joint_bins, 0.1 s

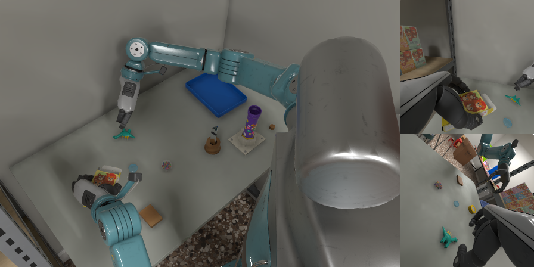R joints 50 49 -33 67 94 -80 -96, 540 -370 79, 26 0 -97, -1 100 0, 30, tips 16 16 107, 16 78 108, 6 44 74. L joints 46 9 -50 100 25 -63 68, 517 -98 154, -3 -66 -75, -100 8 -4, 53, tips 16 -12 124, 21 -80 125, 5 -79 125. Torso joints 306. Base. Camera 268 312 940, 3 -61 -79, -99 -13 6

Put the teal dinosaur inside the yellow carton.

128 124 127 120 126 130 121 80 128 128 128 128 128 128 128 128 128 128 128 128 128 128 128 128 100 128 128 128 128 128 128 128 128 128 128 128 128 128
